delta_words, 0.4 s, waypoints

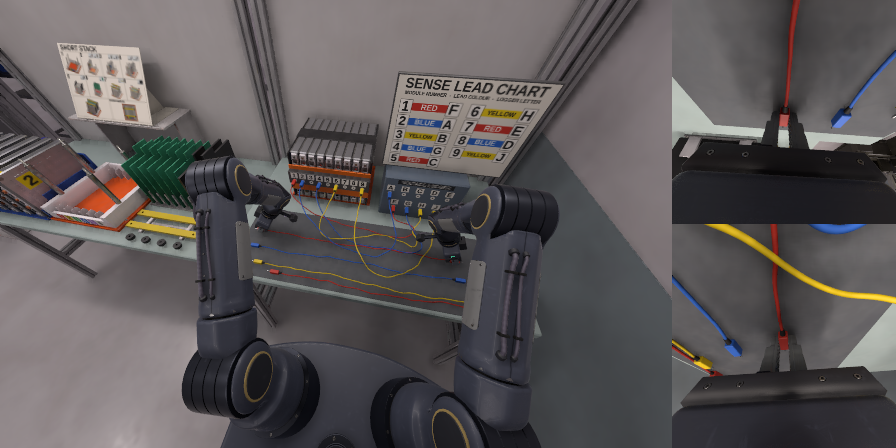R 429 701 420, 47 88 -9, 21 -1 98, 12. L -299 701 567, -47 88 10, -20 0 -98, 13. Base. Camera 717, 0 77 64, 100 0 0

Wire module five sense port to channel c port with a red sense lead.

R up 9 tipaway 0 close 12 L up 9 tipaway 0 close 13 B500500500
